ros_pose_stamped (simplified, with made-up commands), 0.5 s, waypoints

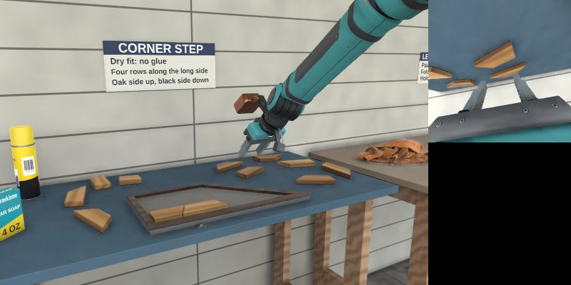R 719 188 77, 62 28 -74, -41 91 0, 58. Camera -312 429 325, 97 -12 -20, -12 -99 -1
pose: {position: {x: 0.7185, y: 0.1876, z: 0.0768}, orientation: {x: -0.194, y: 0.911, z: 0.078, w: 0.355}}
gripper: {position: 0.0578}

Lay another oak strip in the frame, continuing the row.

pose: {position: {x: 0.8201, y: 0.1243, z: 0.0758}, orientation: {x: -0.441, y: 0.789, z: 0.211, w: 0.372}}
